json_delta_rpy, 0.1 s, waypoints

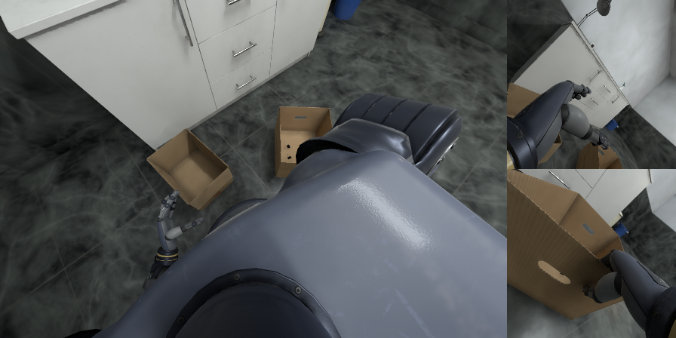R 133 -552 200, 19 -22 -96, 76 -58 29, 14, tips 15 31 124, 21 59 125, 4 62 125, -12 60 122, -28 62 109. L 290 75 551, 9 -99 7, -96 -11 -24, 96, tips 15 12 123, 21 -106 124, 4 -106 125, -13 -107 122, -28 -104 102. Camera 93 -36 1097, 28 -23 -93, -64 -77 0

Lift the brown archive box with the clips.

{"right": {"position": {"x": 0.5, "y": 0.5, "z": -1.5}, "rotation": {"roll": 0.3, "pitch": 0.1, "yaw": -0.2}, "grip": 0.04, "thumb": {"thumb_x": 0.0, "thumb_y": 5.2, "thumb_z": 0.0}, "index": {"index_x": 0.0, "index_y": -6.5, "index_z": 0.1}, "middle": {"middle_x": 0.0, "middle_y": -5.2, "middle_z": 0.0}, "ring": {"ring_x": 0.0, "ring_y": -7.8, "ring_z": 0.0}, "little": {"little_x": -0.1, "little_y": -6.6, "little_z": 0.0}}, "left": {"position": {"x": 0.0, "y": -0.1, "z": 0.8}}}
